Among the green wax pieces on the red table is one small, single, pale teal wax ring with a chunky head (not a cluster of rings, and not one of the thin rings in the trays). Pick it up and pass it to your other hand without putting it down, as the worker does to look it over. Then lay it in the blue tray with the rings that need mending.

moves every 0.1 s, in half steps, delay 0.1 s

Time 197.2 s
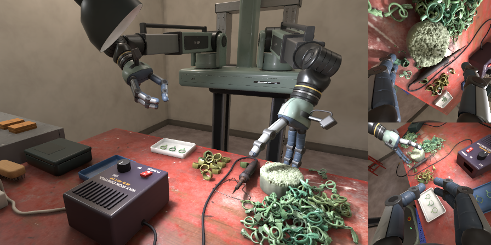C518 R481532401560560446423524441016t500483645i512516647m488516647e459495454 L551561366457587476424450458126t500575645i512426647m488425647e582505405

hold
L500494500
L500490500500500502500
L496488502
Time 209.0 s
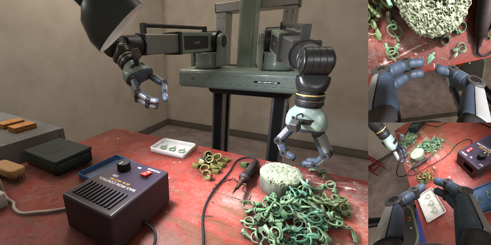C518 R481532401560560446423524441016t500483645i512516647m488516647e459495454 L570568373500600500434500575019t500519629i512483630m488482631e576504397

hold
L500500500
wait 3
L500506500500504500500
L500514500500508500500
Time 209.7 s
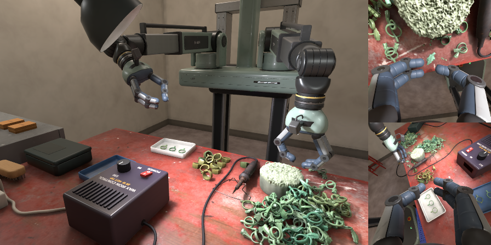C518 R481532401560560446423524441016t500483645i512516647m488516647e459495454 L570569373500600500434500575019t500519629i512483630m488482631e576505397

L500520500500510500500
L500520500498512500500
L500518500498510500500
L500516500500510500500
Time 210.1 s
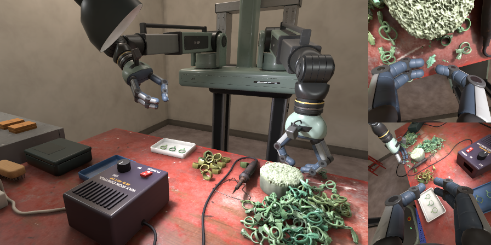C518 R481532401560560446423524441016t500483645i512516647m488516647e459495454 L570573373500600500439500579019t500519629i512483630m488482631e576508397

L500512500
L500510500500504500500
hold
hold
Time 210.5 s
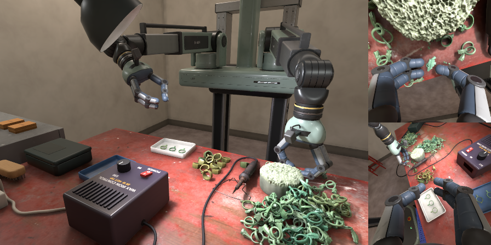C518 R481532401560560446423524441016t500483645i512516647m488516647e459495454 L570575373500600500441500581019t500519629i512482630m488483630e576509397

hold
Lt500494500i500504500m500505500
hold
Li500504500
Lt500497501i500504501m500504501
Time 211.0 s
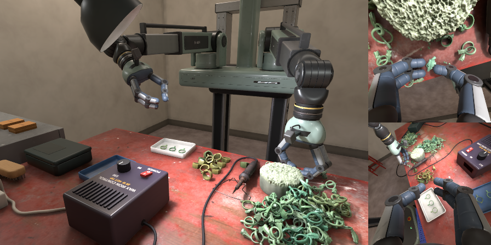C518 R481532401560560446423524441016t500483645i512516647m488516647e459495454 L570575373500600500441500581010t500514629i512486630m488487630e576510397

Lt500498501i500504501m500504501
Lt500498501i500504501m500504501
Lt500502500i500499500m500505500
Li500499500m500505500
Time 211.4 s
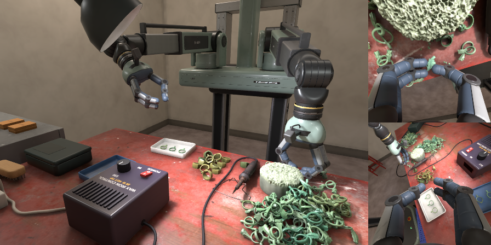C518 R481532401560560446423524441016t500483645i512516647m488516647e459495454 L570575373500600500441500581006t500513630i512488631m488491631e576509397

Lt500499499i500502499m500501499
hold
hold
hold
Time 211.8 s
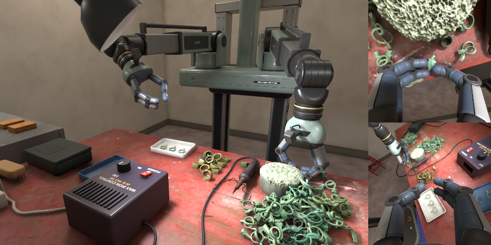C518 R481532401560560446423524441016t500483645i512516647m488516647e459495454 L570575373500600500441500581005t500513629i512489630m488492630e576510397

L500496500
L500490500
L500484500
L500478502
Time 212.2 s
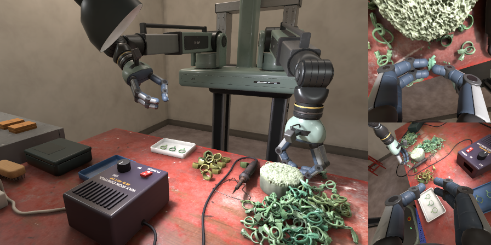C518 R481532401560560446423524441016t500483645i512516647m488516647e459495454 L570574373500600500441500581005t500513629i512489630m488492630e576509397

L500476502
L500476500
L500480500
L500484500
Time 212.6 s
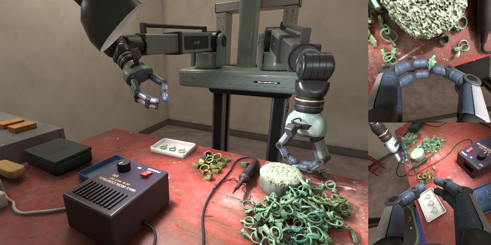C518 R481532401560560446423524441016t500483645i512516647m488516647e459495454 L570571373500600500441500581005t500513629i512489630m488492630e576506397

hold
hold
hold
L498478500
L492458503500502502500
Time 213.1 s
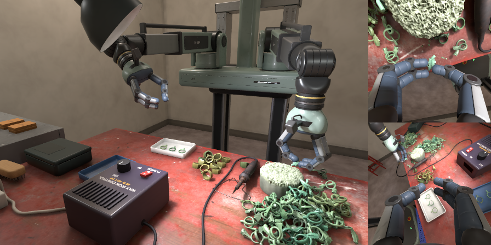C518 R481532401560560446423524441016t500483645i512516647m488516647e459495454 L570569373500600500441500581005t500513629i512489630m488492630e576505397

L482440504495506511500
L471436507492512521500
L463444510487518531500
L455454513486520536500
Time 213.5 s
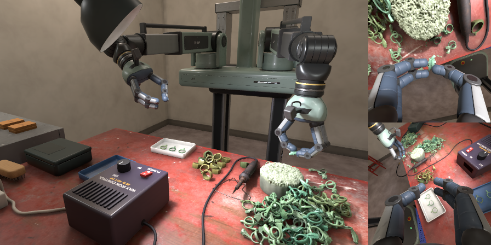C518 R481532401560560446423524441016t500483645i512516647m488516647e459495454 L567561374495600498444499583005t500513629i512489630m488492630e576498399

L449464513486520538500
L445470514486520538500
L439476512486520538500
L433482515486520538500
